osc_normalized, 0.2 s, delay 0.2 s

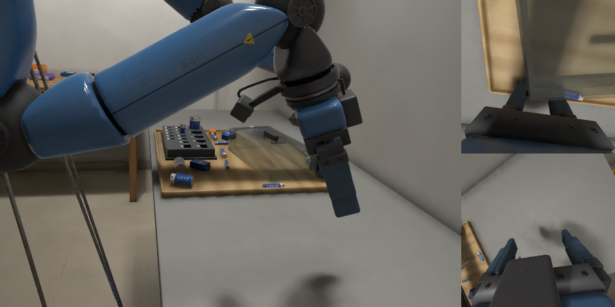R 472 -221 938, 41 -1 -91, -29 -95 -12, 94. L 657 168 800, 0 0 -100, 4 100 0, 43. Base. Camera 224 -622 1121, 23 92 -32, 97 -22 7

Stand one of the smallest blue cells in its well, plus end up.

[0.000, 0.000, 0.000, 0.000, 0.000, 0.000, -1.00, 0.001, 0.000, 0.035, 0.004, -0.019, 0.007, 0.29, 0.000, 0.000, 0.000]
